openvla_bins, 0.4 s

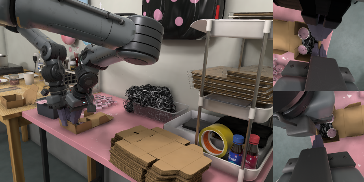R -245 112 906, -35 79 51, 66 -18 73, 0. L -286 128 942, 18 96 20, -66 27 -70, 7. Base. Camera 415, 3 -96 -27

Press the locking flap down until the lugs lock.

128 130 128 128 128 128 0 128 128 128 128 128 128 43 128 128 128
